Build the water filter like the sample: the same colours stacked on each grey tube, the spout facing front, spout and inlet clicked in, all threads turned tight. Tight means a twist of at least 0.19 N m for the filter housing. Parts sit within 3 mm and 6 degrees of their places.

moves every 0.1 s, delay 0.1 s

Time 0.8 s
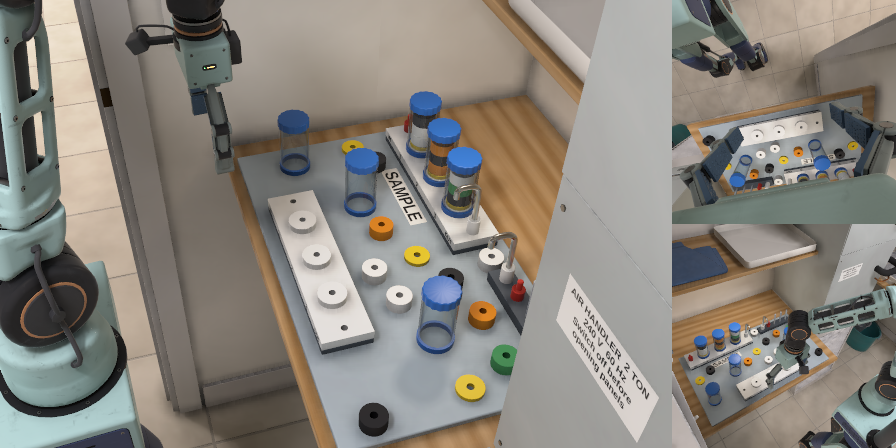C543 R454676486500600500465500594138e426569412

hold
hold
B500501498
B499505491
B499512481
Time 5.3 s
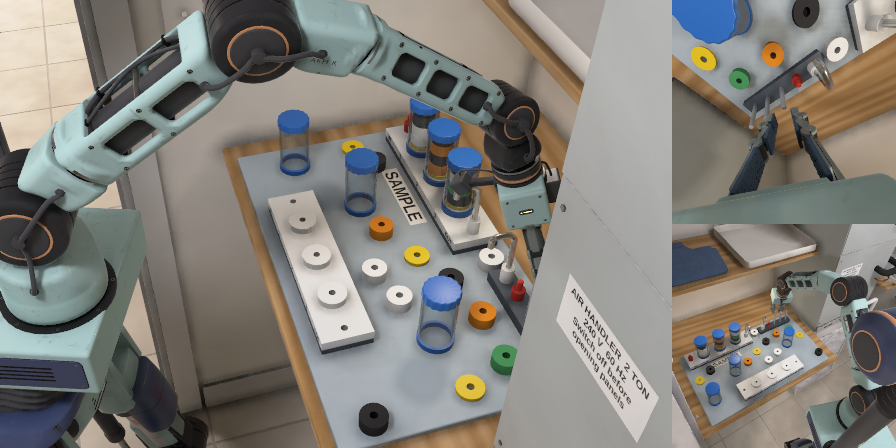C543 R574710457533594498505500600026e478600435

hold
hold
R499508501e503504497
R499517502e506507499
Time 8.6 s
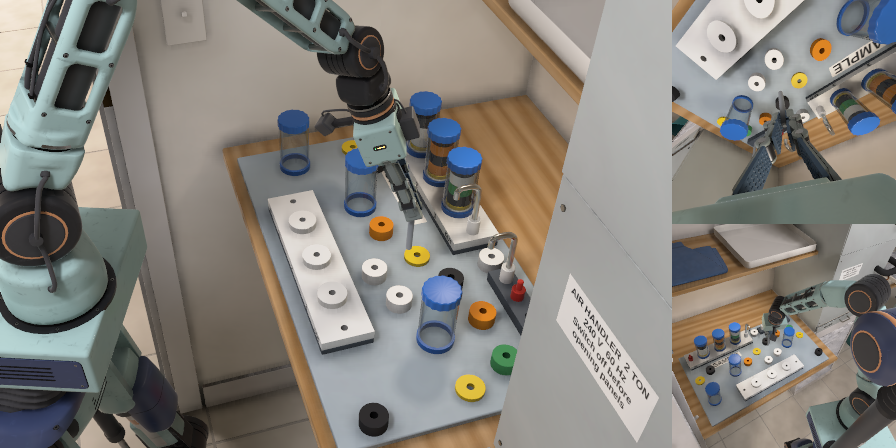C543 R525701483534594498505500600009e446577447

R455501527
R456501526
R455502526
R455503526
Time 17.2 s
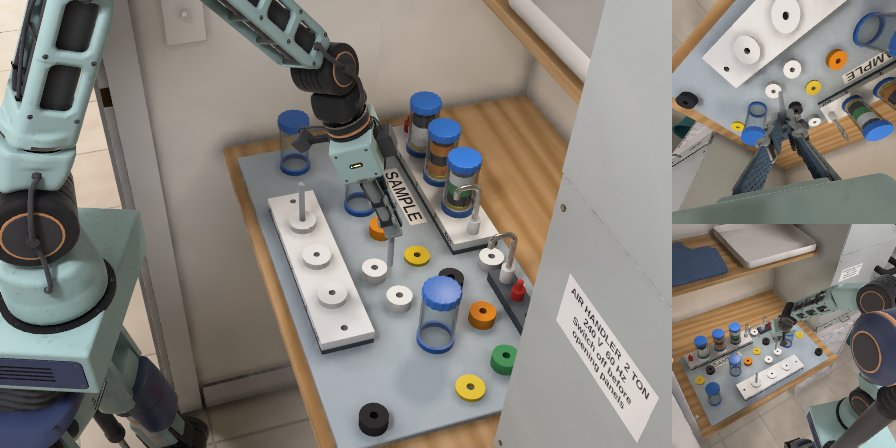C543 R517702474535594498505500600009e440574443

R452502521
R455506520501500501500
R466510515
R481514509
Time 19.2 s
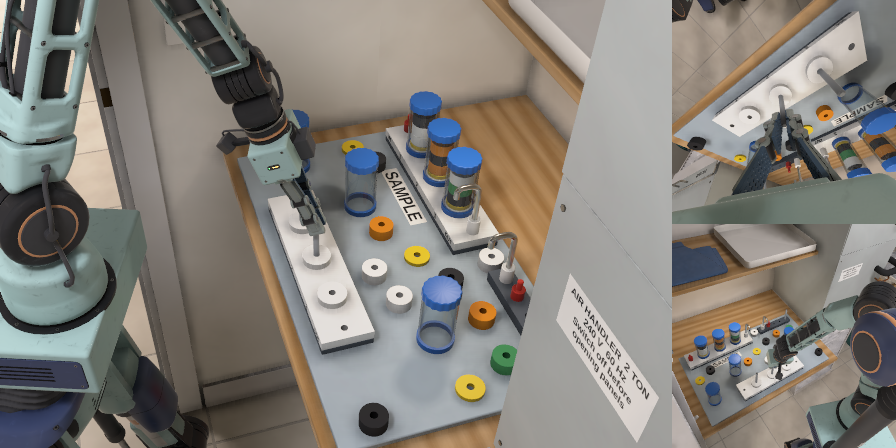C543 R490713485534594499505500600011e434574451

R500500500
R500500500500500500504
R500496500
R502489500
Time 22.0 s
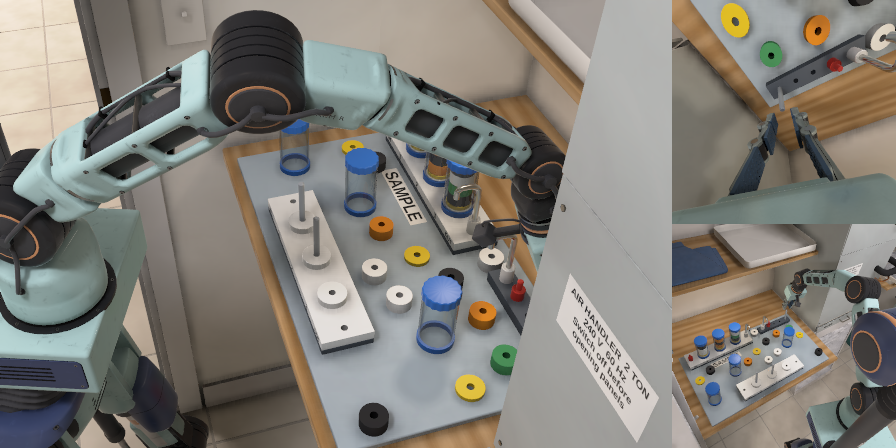C543 R580710439534594504490500600026e480604419

hold
R500509500
R500517500
R500521500
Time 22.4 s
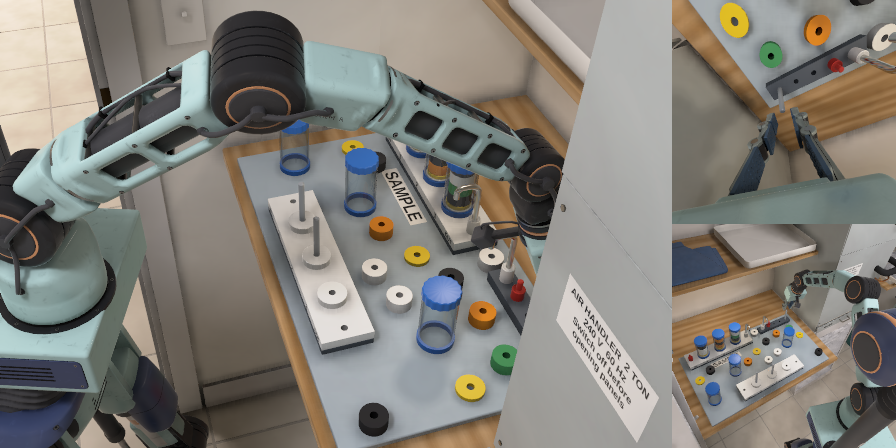C543 R580713439534594504490500600026e480604419

R500518500
R499513500
R500506500
hold
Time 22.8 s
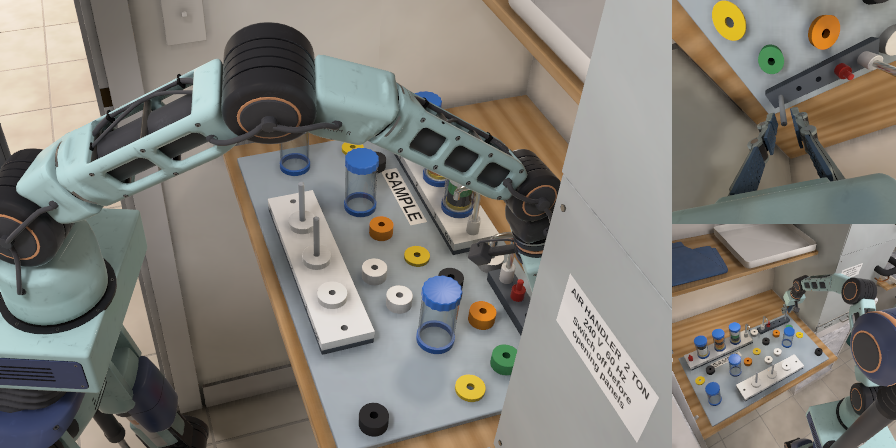C543 R580719439534594504490500600026e483608420

hold
R500500500500500500481
hold
hold
hold
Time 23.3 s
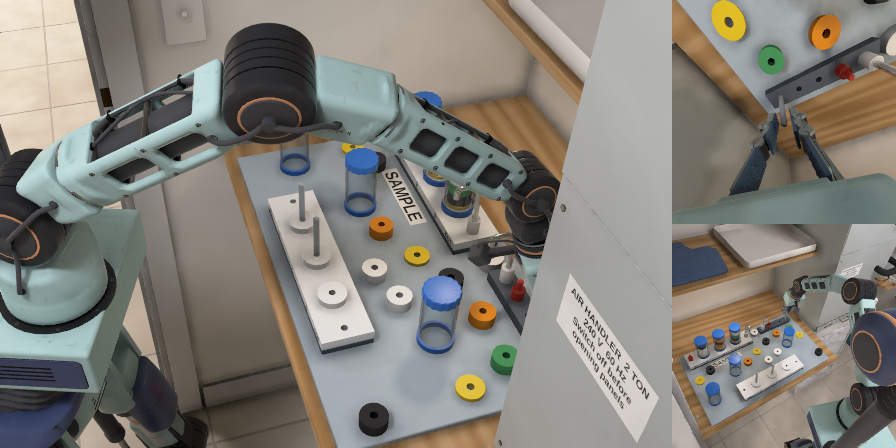C543 R580719439534594504490500600017e483608420

hold
hold
R500496500
R500490500
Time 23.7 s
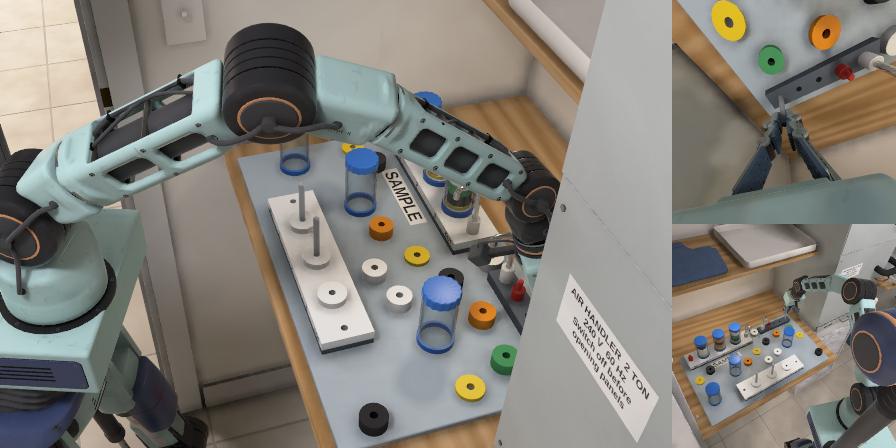C543 R580719439534594504490500600009e483608420

R500482500
R499473501500501500500
R490472507500502500500
R475479517500503500500e480475508
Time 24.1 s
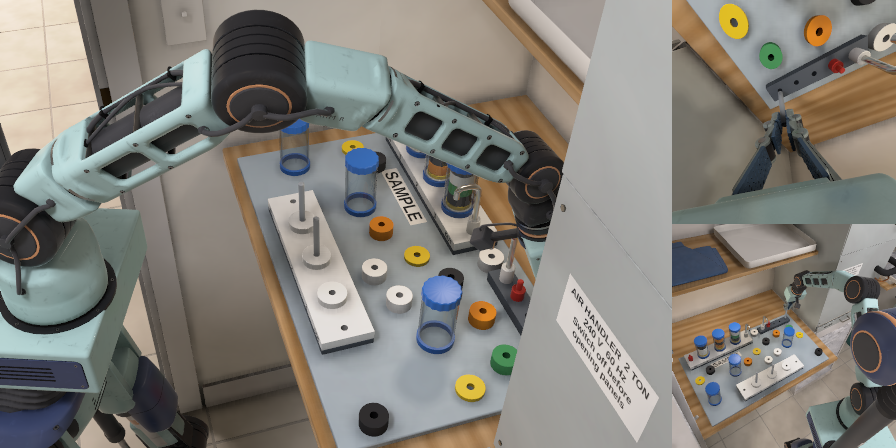C543 R580710439534594503491500600009e480604420

R463488525500504500500
R459492528500505500500
R457494528500505500500
R457496526500505501500
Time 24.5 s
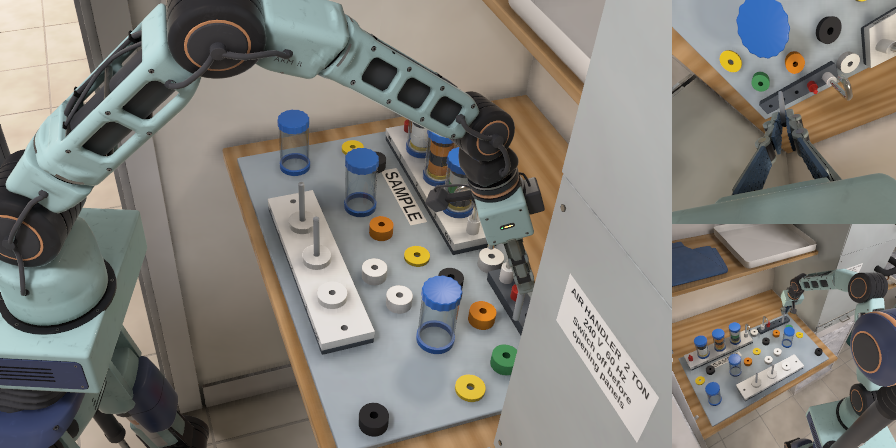C543 R564705450535594501498500600009e470592426

R455496525500504501500
R453497522500504501500
R452497518500504500500
R451497515500504501500
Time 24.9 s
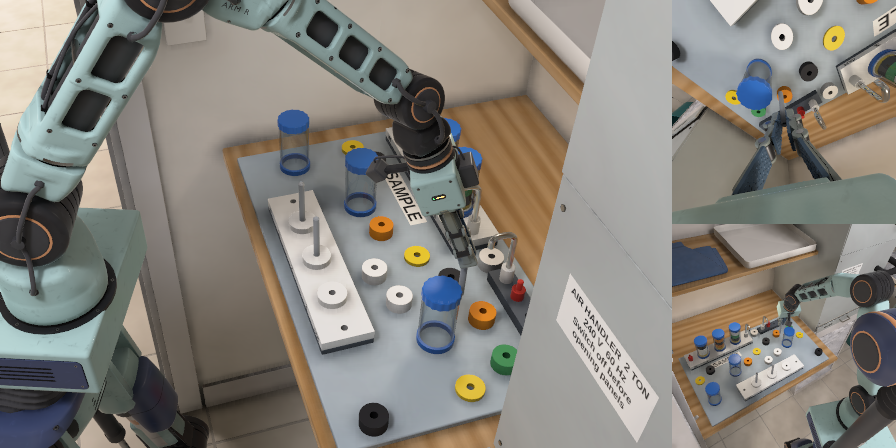C543 R543703460535594499504500600009e458582435

R449498512500505501500
R450498508500505501500
R449499504500504501500
R449500502500504501500
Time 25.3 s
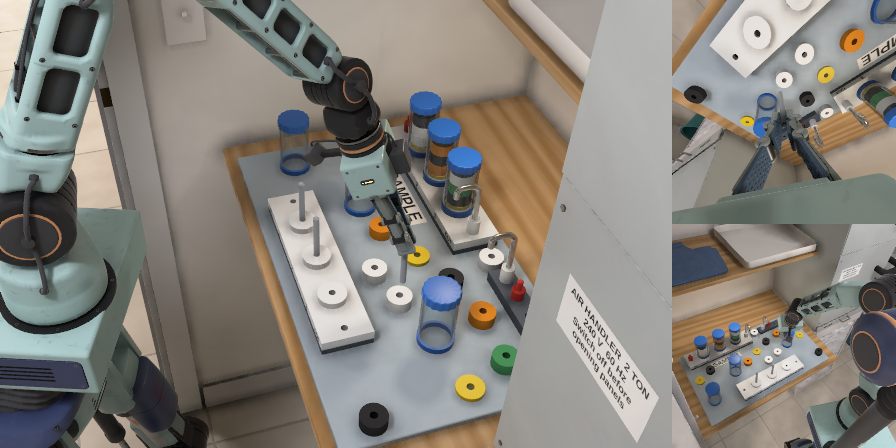C543 R521702464535594497511500599009e443575439

R451502501500505502500
R454506501499505502500
R464511501499504501500
R480514501500503501500
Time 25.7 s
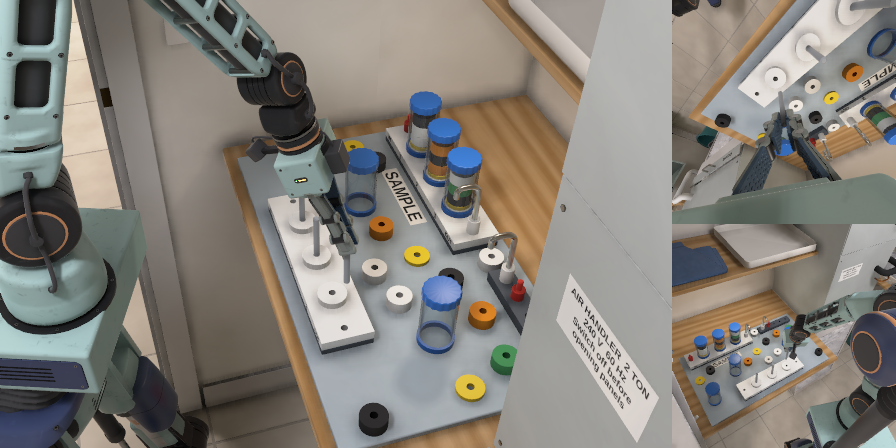C543 R500704464534594494517500598009e429571439

R493512500
hold
hold
hold
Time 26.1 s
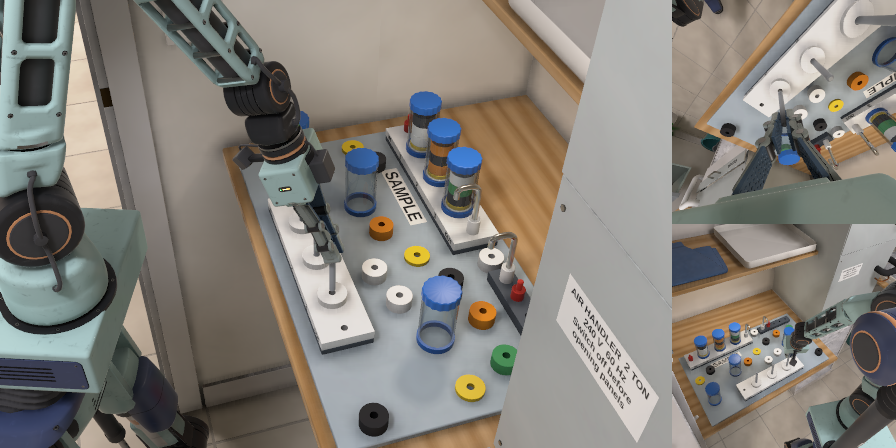C543 R497707464533594493519500598009e429571441

R500506500
R500512501
R500515501
R500513500
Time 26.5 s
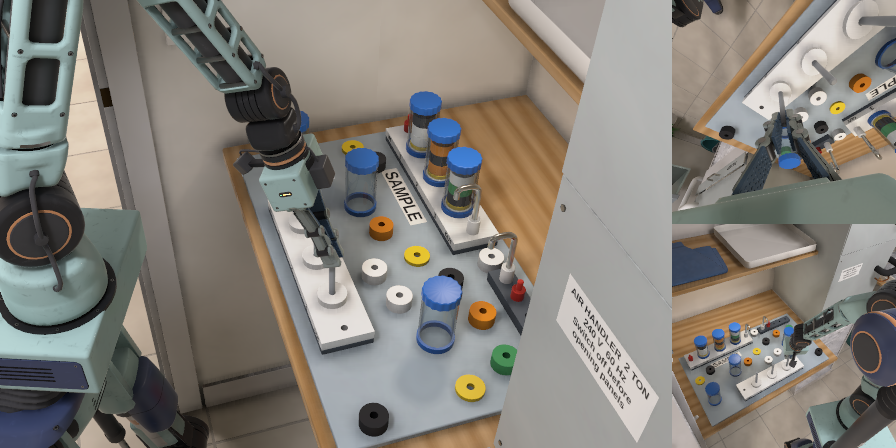C543 R497711465533594493519500598009e432572442

R500508500
hold
hold
R500501500500500500513
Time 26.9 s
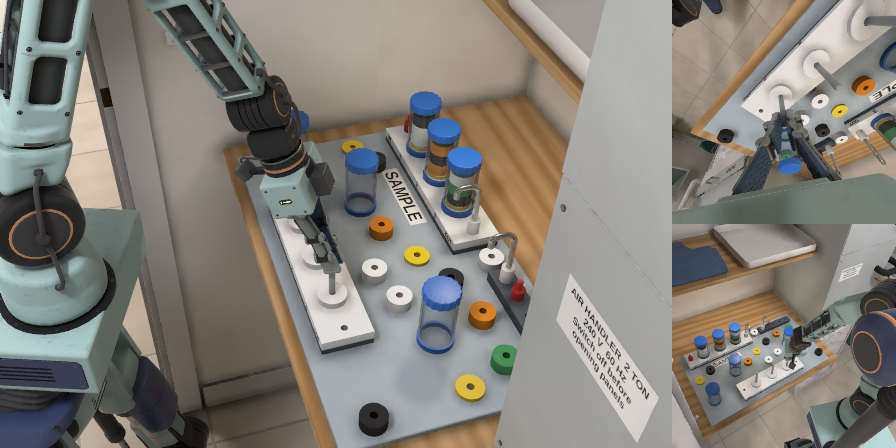C543 R497713464533594493519500598009e434573445

hold
hold
R500499500
R500498500500500500538
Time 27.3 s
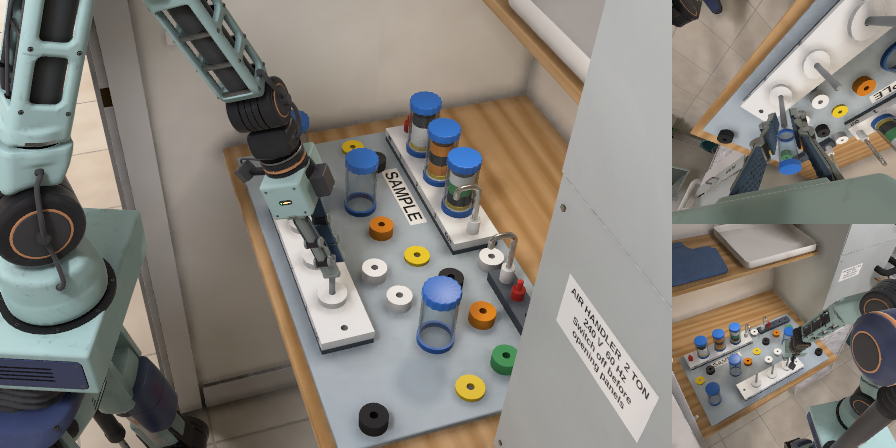C543 R497714464533594493519500598022e434573445

R500493501
R500486503
R498479515501499502500
R495476530501498504500
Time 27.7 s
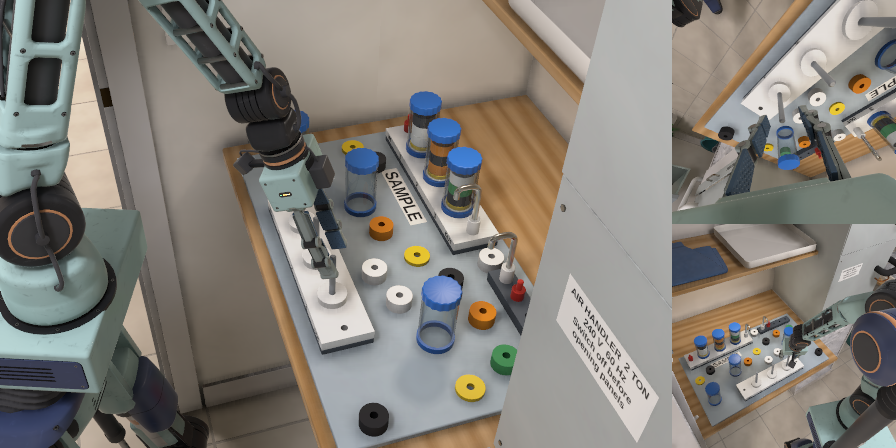C543 R497709466533594493519500598059e432572443

R494482542501498506500
R496491550501498506500
R498499553501498506500
R499504553501498505500e526511519
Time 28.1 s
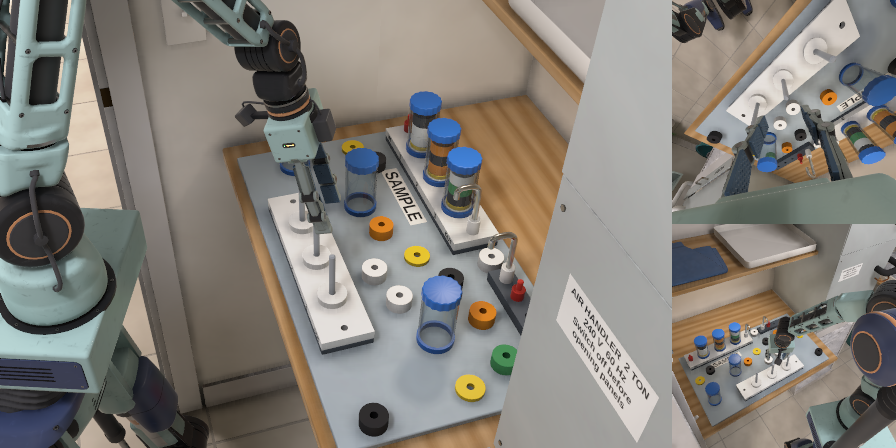C543 R495703485526597495516500599060e431572444

R500507552501498504500
R501509552501498504500
R500511551501498504500
R501512550502498504500
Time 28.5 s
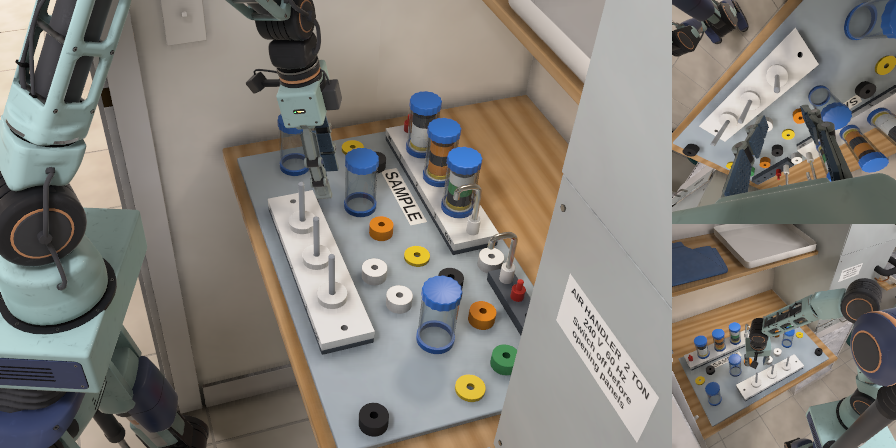C543 R495706507519598496514501599060e443578454

R502513551502498504500
R504514550501498504500
R506515550501498504500
R508515549502498503500
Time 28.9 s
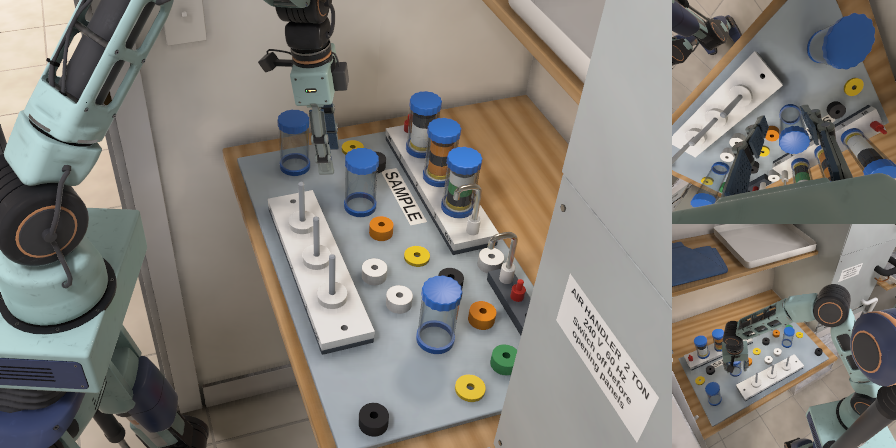C543 R495712529512599497511501599060e453588466

R511516548502498503500
R513517547501498504500
R515518546501498504500
R516519545502498504500
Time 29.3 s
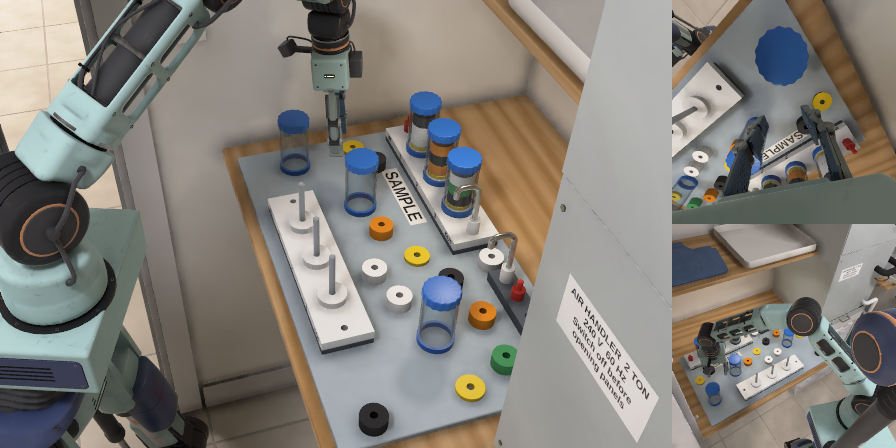C543 R500719550506600498508502600060e461605480

R515520542502498503500
R514522537501498503500
R509520523501499502500
R505515510
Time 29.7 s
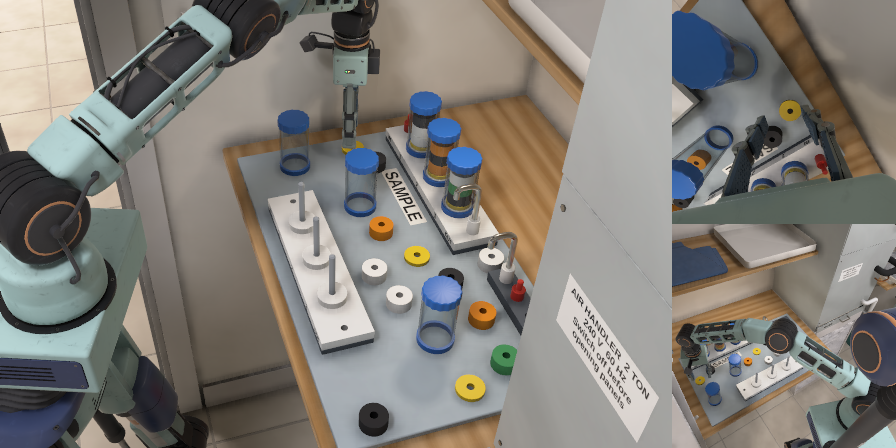C543 R506728567499600498506502600060e466629493

R503506503
R502502501501499499500
hold
hold
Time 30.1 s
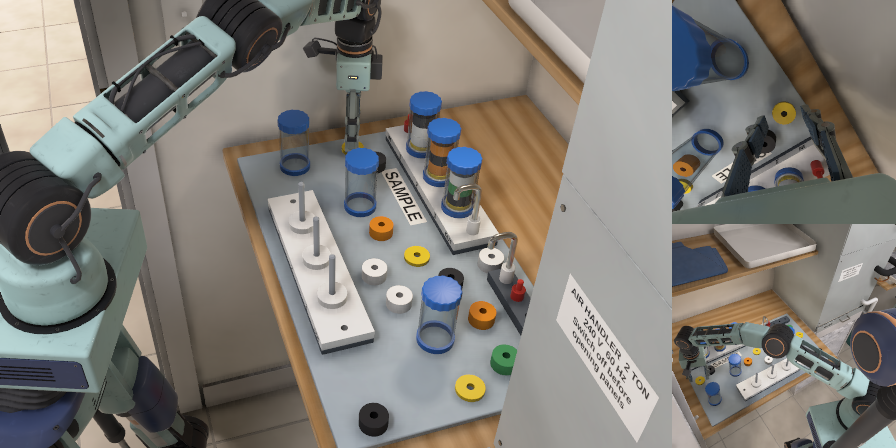C543 R507731568500600499505501600060e466635495

R500499500
hold
R500505500
R501514500
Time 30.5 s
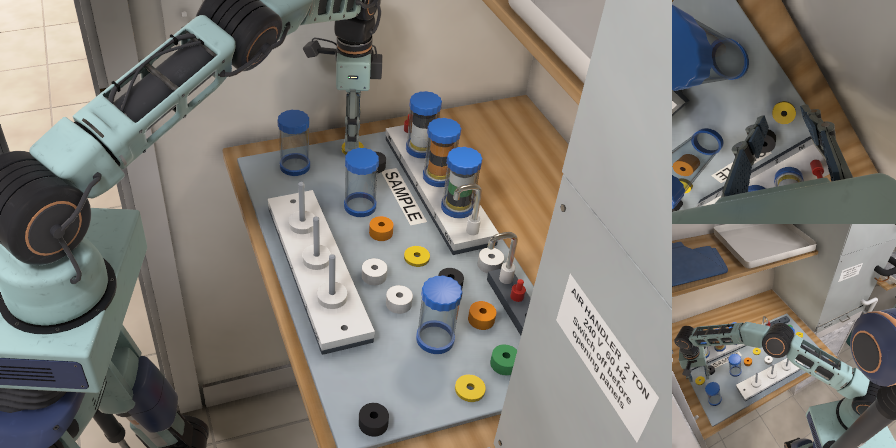C543 R507731568500600500505500600060e466634495

R501516500
R501510500
R500504500
hold
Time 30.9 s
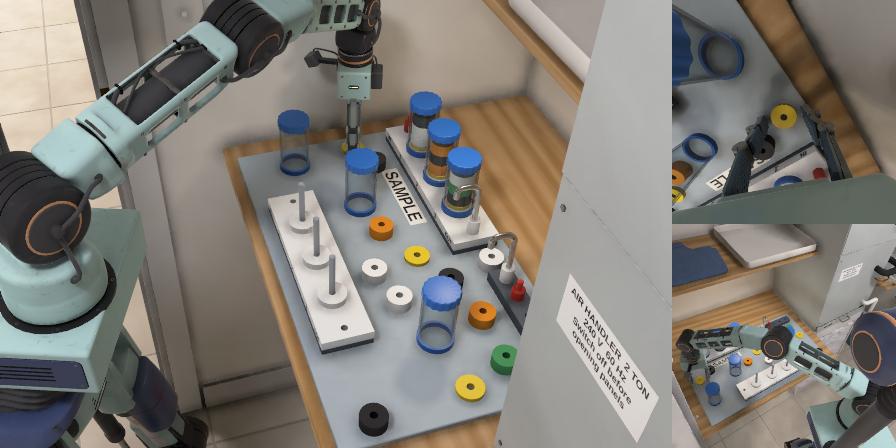C543 R507736568500600500505500600060e467637496

hold
R500500500500500501479
hold
R500500500
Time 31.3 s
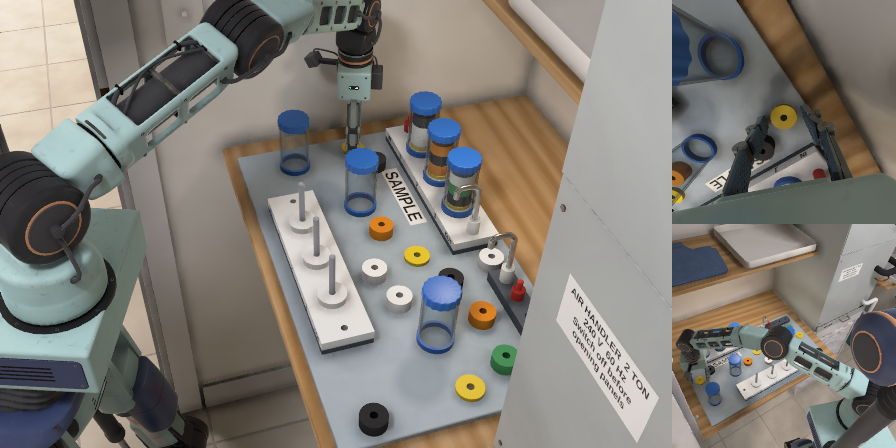C543 R507737568499600500505500600058e467638496

hold
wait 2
R500499500
R500493500
R499486498
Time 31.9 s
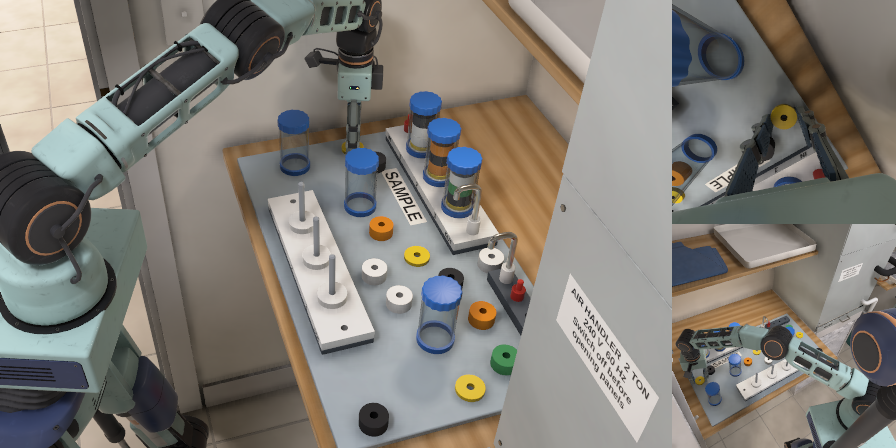C543 R507737568499600500505500600043e467638496

R495478487e503470485
R491473475e504455475
R488471465
R485474460
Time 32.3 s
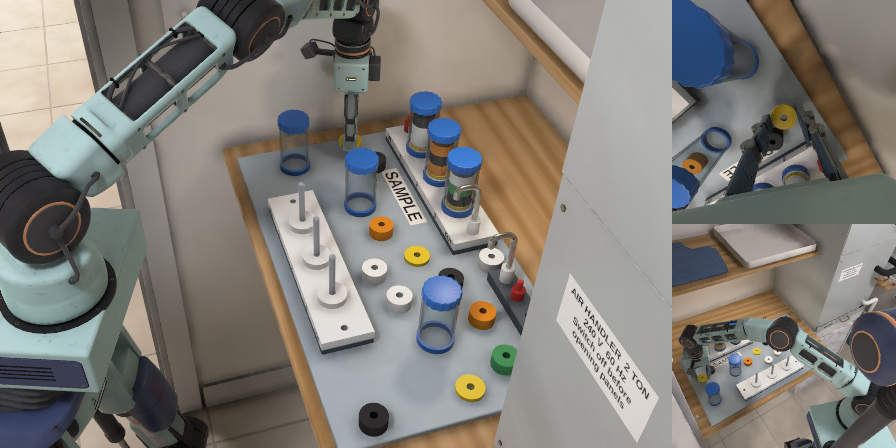C543 R505728563500600500505500600043e468625490

R484477458
R484478457
R483478456
R483478457
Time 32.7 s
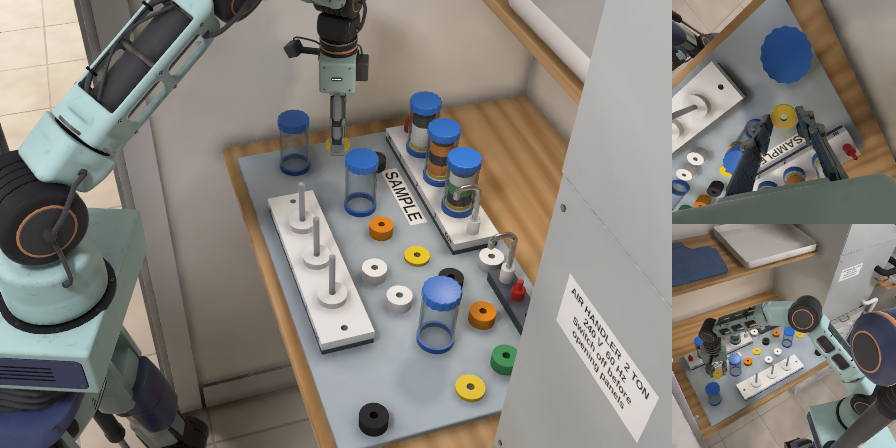C543 R499717545500600501505499600043e465604475

R484478457
R484479457
R484479456
R484480457
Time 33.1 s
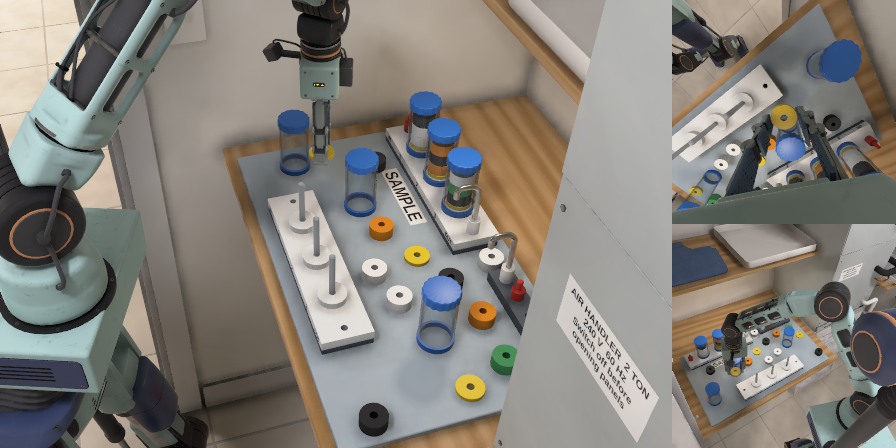C543 R492708526500600501505499600043e457588461

R485486461
R488493466
R493503479
R497509491
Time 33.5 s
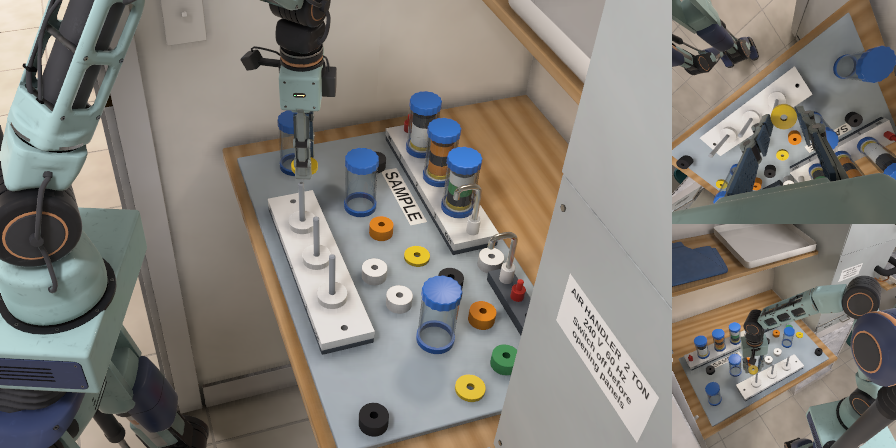C543 R485701509500600500505500600043e447579450

R499508498
R499503499
Re502500497
hold
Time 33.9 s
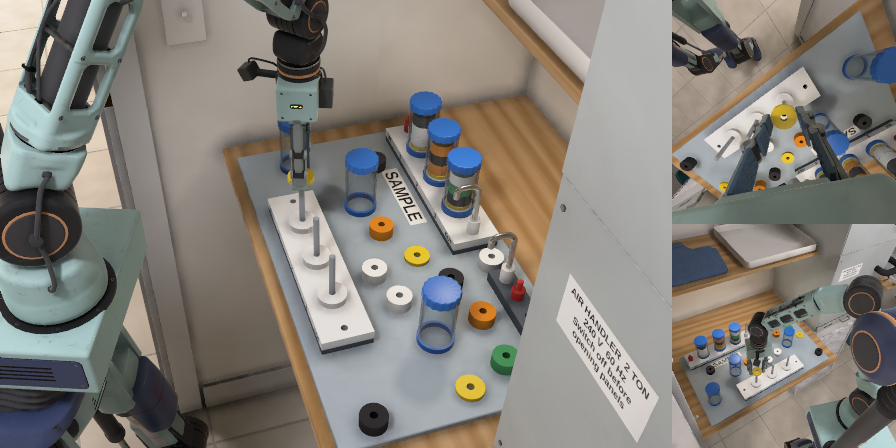C543 R485704506499600500505500600043e447579449

hold
R500506501
R500514501
R501527500
